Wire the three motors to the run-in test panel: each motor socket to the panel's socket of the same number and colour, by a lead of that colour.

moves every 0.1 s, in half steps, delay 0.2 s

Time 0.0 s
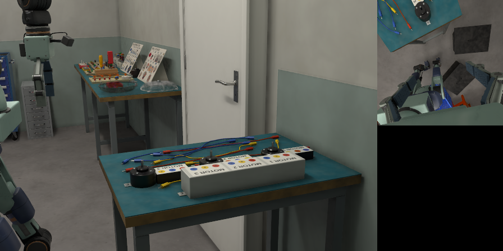C515 R396555535500600501515501401138e330445576

hold
B500501499
B500502497
B500504494
B500507491
B500510488
B501512485
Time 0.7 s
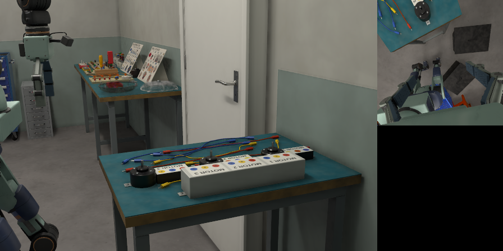C515 R396555536500600501514501401138e329445578

B501513482
B501515480
B501518477
B501521474
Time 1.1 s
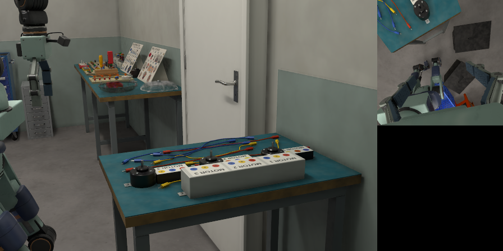C515 R393555538500600501509501400138e329445583

B501522471
B501524469
B501525467
B502527465
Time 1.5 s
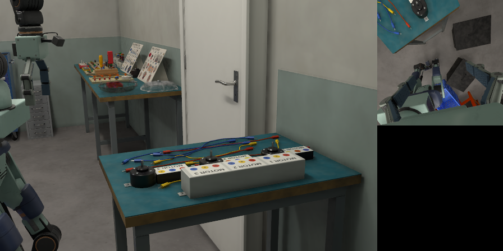C515 R388555541500600501501501400138e328445592

B502529463
B502531460
B502532458
B502533456
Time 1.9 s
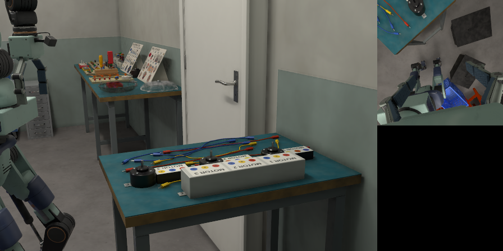C515 R384555545500600501492501400138e328445601

B502535454
B503536453
B503537452
B503537452
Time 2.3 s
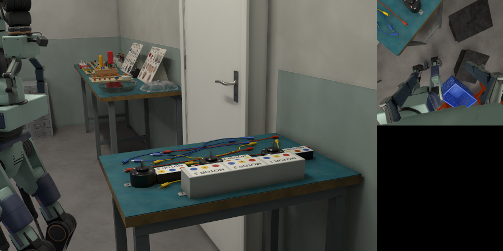C515 R377555553500600501477501403138e331445618

B503538450
B503539449
B503539449
B503540448
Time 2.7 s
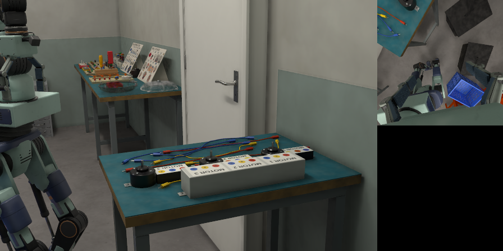C515 R372555560500600501464501407138e335445629

B503540448
B503541447
B503540448
B503540447
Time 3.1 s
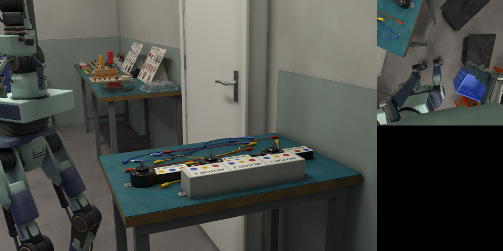C515 R367555571500600501448501414138e344445647

B503540447
B503540448
B503539450
B503538450
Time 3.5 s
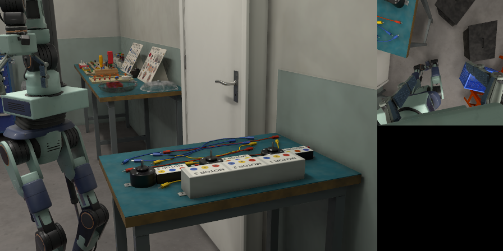C515 R365555582500600501435501424138e353445661

B503537451
B502537452
B502537453
B502534455
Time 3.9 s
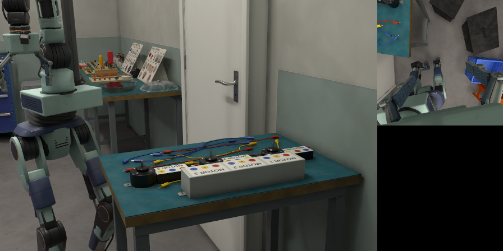C515 R364555592501600501424501434138e364445672

B503533456
B503532458
B502531460
B501529462
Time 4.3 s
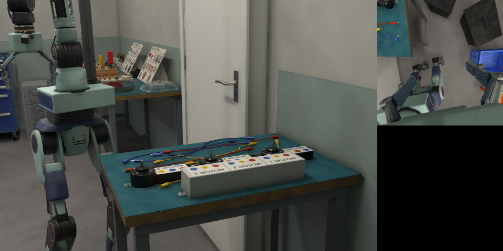C515 R364555601501600501416501445138e375445680

B501527464
B502525467
B502524469
B501522472
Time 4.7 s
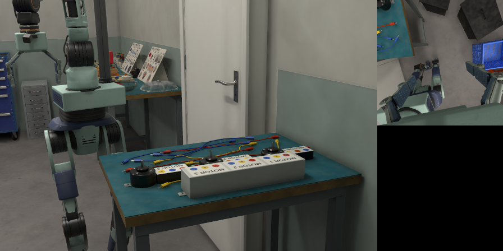C515 R365555609501600500411501455138e385445685

B501520474
B501518477
B501516479
B500514482
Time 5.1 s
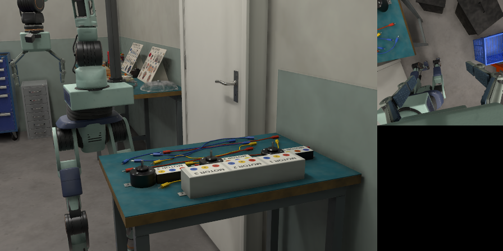C515 R367555614501600500407501462138e391445688

B500511485
B500509488
B500507491
B500505494
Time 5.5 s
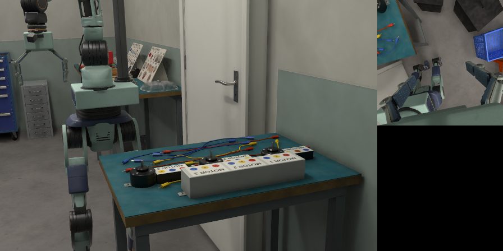C515 R368555617501600500405501467138e396445690

B500503497
hold
B500503500
B500508500
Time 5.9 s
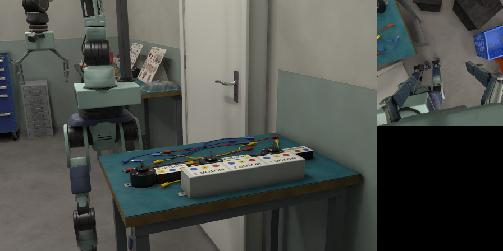C515 R369555619501600500405501469138e399445691

B501513500
B501517500
B500520499
B500524499
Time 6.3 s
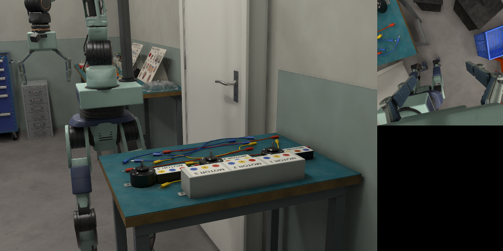C515 R373555620501600501405501469138e403445692

B500527500
B500530500
B500532500
B500534499
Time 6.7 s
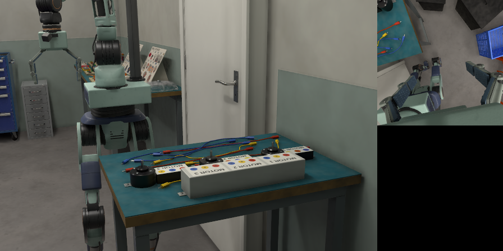C515 R383555623501600501405501469138e414445696

B500536499
B500537500
B500538500
B500538500
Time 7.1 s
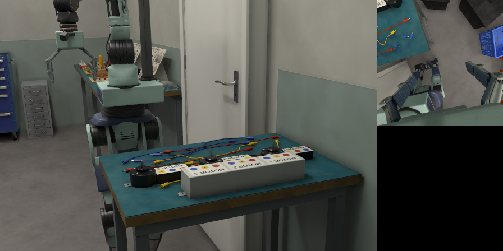C515 R397555627501600501405501470138e429445700

B500538499
B500537499
B500536500
B501534500
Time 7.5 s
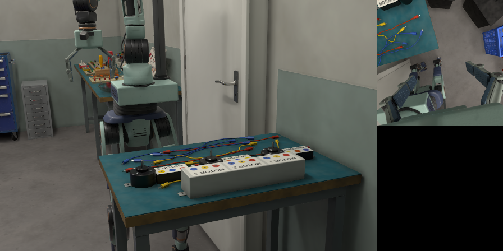C515 R413555633501600501405501470138e445445706

B501532500
B500529500
B500526500
B500523499
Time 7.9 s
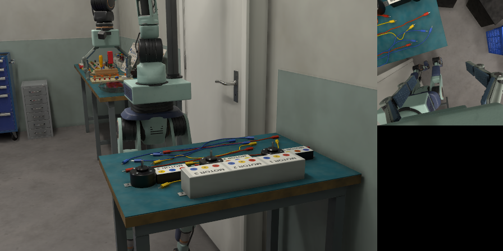C515 R427555637500600501405501470138e458445710

B500520499
B500516500
B500513500
B500508500
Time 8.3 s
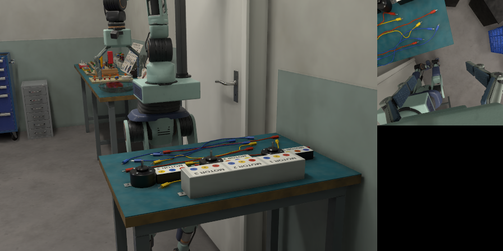C515 R436555640500600500405501470138e467445712

B500504500
hold
hold
hold
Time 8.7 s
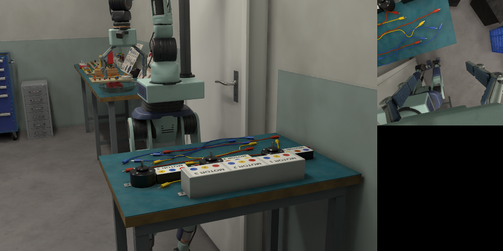C515 R439555641500600500405501470138e469445713

R513494493500498500460
R530486484498498499460
R556476469498494499460
R576468457496492499460
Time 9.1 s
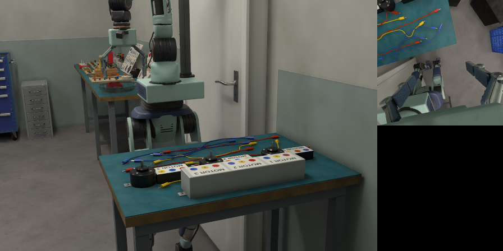C515 R440555640501600500405501469133e469445714

R589462450496492499460
R593460449496492499460
R593460449496490499460
R593460449496490499460
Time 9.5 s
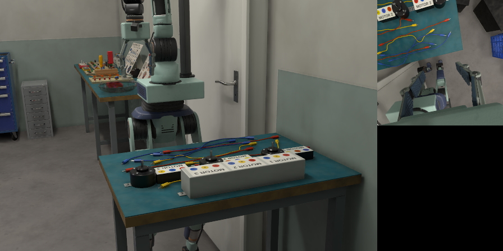C515 R457547631501600498407500464079e470445713

R593460449496492499467
R594460448494492498500
R591462449494490498500
R591460449497490497500
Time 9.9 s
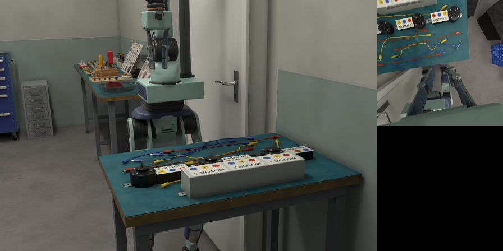C515 R478538620501600496409499458024e473445707

R594460448497490497500
R594460448494490498500
R591462451494492498500
R583464457496492499500
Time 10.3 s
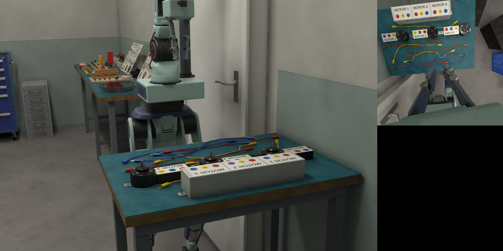C515 R498530608502600493413499451024e479447698

R561474465496494499500
R538484478496496499500
R518492491
hold
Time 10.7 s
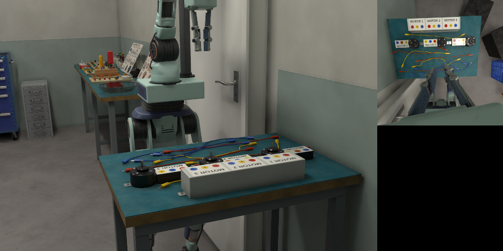C515 R514523600503600491415497447024e484449690

hold
hold
hold
R500506500
R500516500e502516501
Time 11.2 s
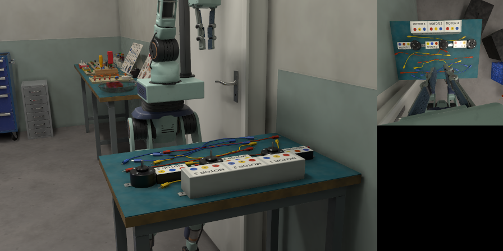C515 R515523599503599490416497446024e484449690

R500528500e502532501
R500538500e500542500
R500544500e500542500
R500554500e500542500
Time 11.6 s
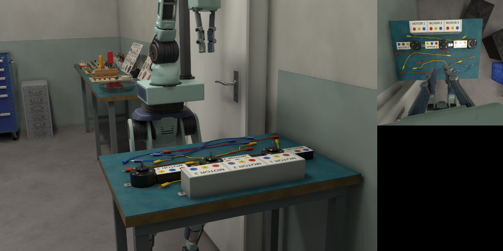C515 R515526599503599490416497446024e484452690

R500550500e500542500
R500542500e500542500
R500538500e500542500
R500540500e500542500
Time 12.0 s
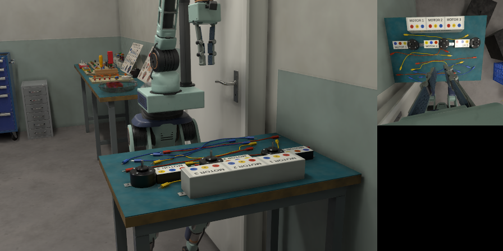C515 R515537599503599490416497446024e484461690

R500542500e500542500
R500544500e500542500
R500544500e500542500
R500538500e500542500
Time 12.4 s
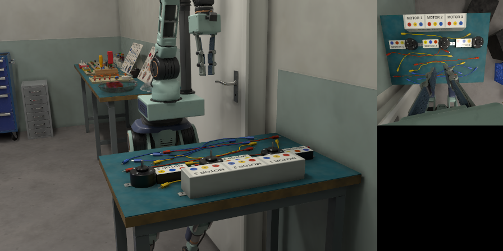C515 R515547599503599490416497446024e484473690

R500540500e500542500
R500542500e500542500
R500542500e501542498
R500540500e500542500
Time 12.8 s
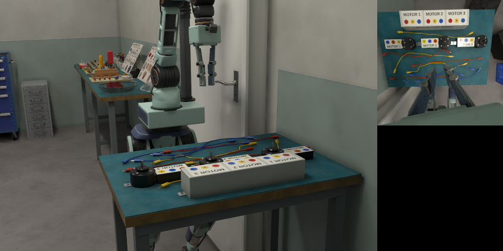C515 R515556599503599490416497446024e484482690

R500540500e500542500
R500540500e500542500
R500538500e500542500
R500530500e500542500
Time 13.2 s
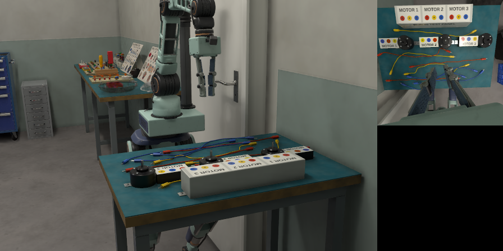C515 R515565599503599490416497446024e484491690

R500518500e500528500
hold
hold
hold
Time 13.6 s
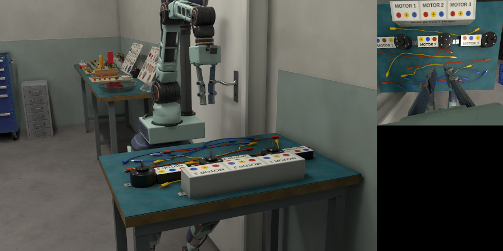C515 R515571599503599490416497446024e484497690

hold
R495506494502496501493
R492512487503490503500
R485520474504480508500
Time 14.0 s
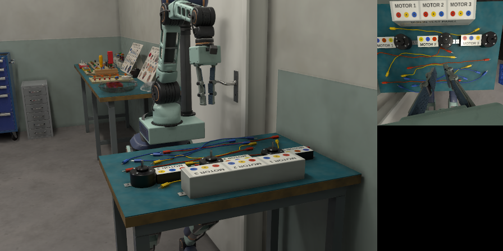C515 R515571599503599490416497446024e484497690

R481524467505472510500
R476528463507468513500
R476530461508466513500
R476530461508466513500
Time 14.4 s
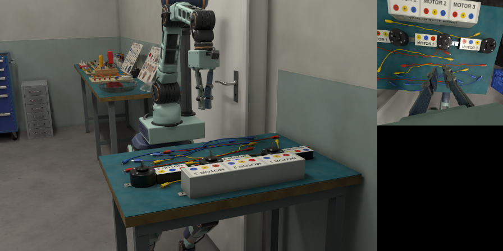C515 R512575594499600494426495433017e487501681

R476530461506466514500
R476530461506466514500
R478528462507466513500
R478530462508466513500
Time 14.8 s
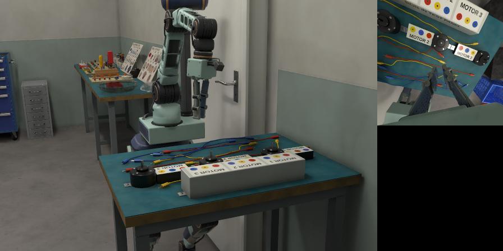C515 R507582585490599498447493416017e490507670

R476528461508466515500
R476530461506464514500
R478530462507464513500
R480530462507466513500
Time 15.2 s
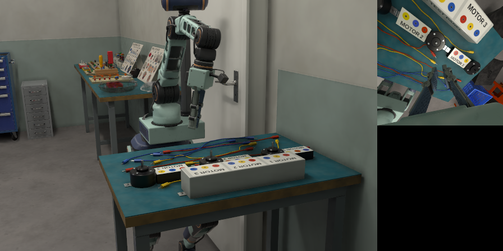C515 R502588576480598501471495404017e492513660

R479530460506466514500
R478530462506466514500
R478528462507466513500
R478530462508464513500
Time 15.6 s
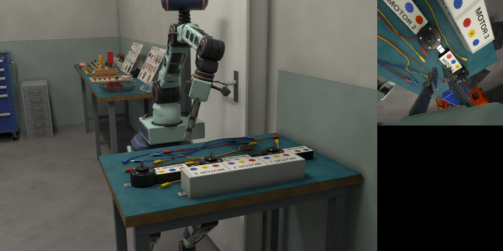C515 R497595568471596499498499400017e494520653

R478530462508464515500
R480530462506466514500
R480528462507466513500
R480528464507468513500
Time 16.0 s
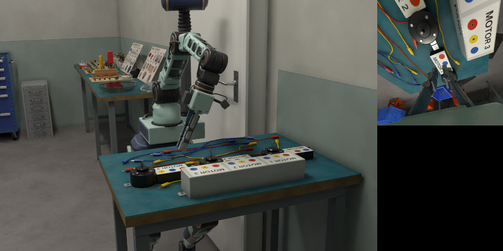C515 R492601560462592496524506403017e495527647

R483526467505470512500
R487520475504476508500
R490512484503484505500
R496506492
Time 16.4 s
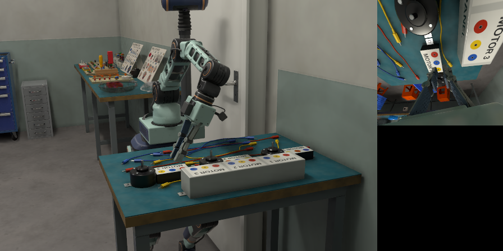C515 R489607553456589492543513411017e496532643

hold
hold
hold
hold
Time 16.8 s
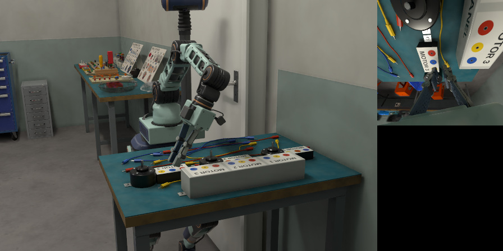C515 R487608551455589490549515414017e496533643

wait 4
R497498495501496503500
R493496489503490505500
R489496482503482509500
R484500476503476511500
R485514474503474511500
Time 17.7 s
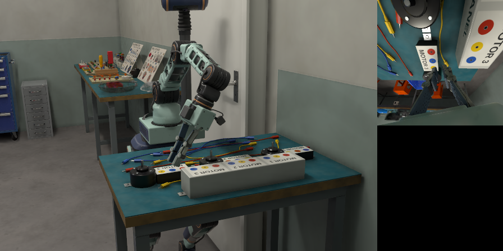C515 R486608550453588488553517417017e496534642

R484530476505474512500
R487544481503480509500
R490550486502486507500
R492546493
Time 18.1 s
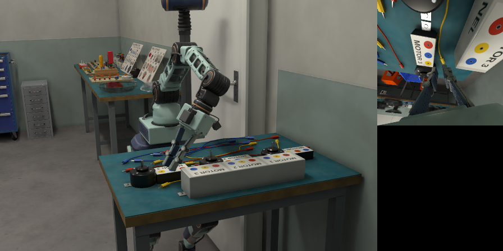C515 R483612544449584481566524429017e496536641

R495538496
R498526499
R501512498
R500504500
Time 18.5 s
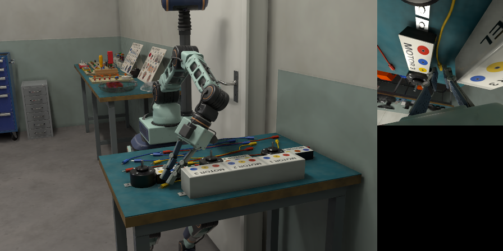C515 R482621543448583480568526432017e496538639

R500504500
R500504500500500500500
R500504500500500500483
hold
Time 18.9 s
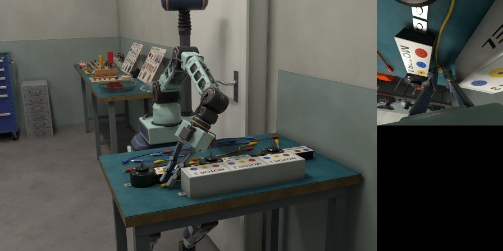C515 R482622543448583479568526432017e497538639

hold
hold
hold
hold
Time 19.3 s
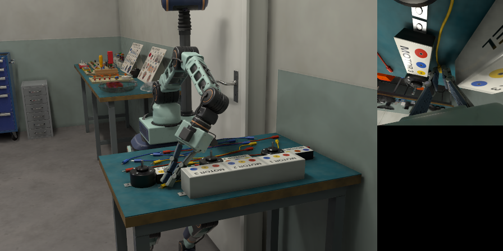C515 R482622543448583479568526432012e497538639

Re510500503
Re521502507
Re527506506
Re531508508
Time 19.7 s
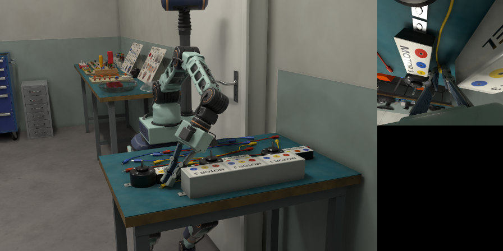C515 R482622543448583479568526432011e499538640

Re531508508
Re531508508
R501496503
R501482503499504497500
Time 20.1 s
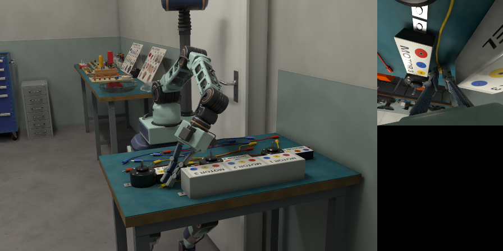C515 R482622543448583479568526432011e505540641

R505458504499508491500
R510430507497516482500
R518412510494522477500
R524404516493526475500
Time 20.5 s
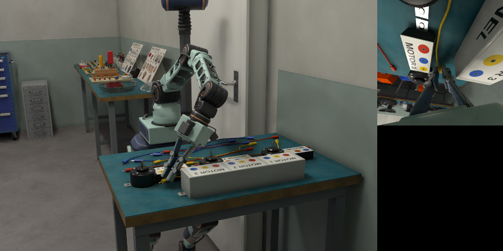C515 R483614544452586481565520427011e503536643

R533408521494526473500
R539410523496526472500
R545414524496526472500
R550418528494528471500
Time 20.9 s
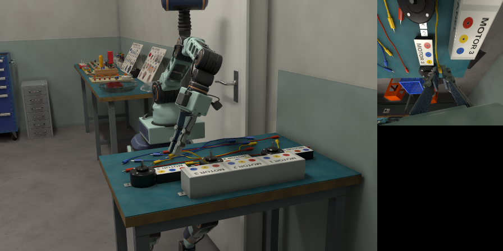C515 R489596547465592484554507416011e499531645

R553420531494528471500
R557424532494528471500
R561428534494526471500
R563428534494526471500
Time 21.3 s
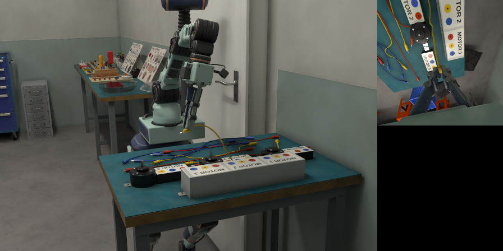C515 R501576554484598486533492406011e495524649

R563428534494526471500
R565430535494528471500
R562432536494526471500
R563432534494526471500
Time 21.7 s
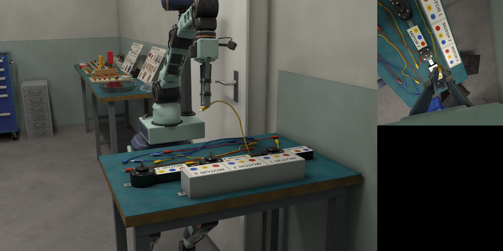C515 R515560562502598483511482402011e494517656

R565430535494526471500
R566430535494526471500e505472544
R563430534494526471500
R565430535494526471500
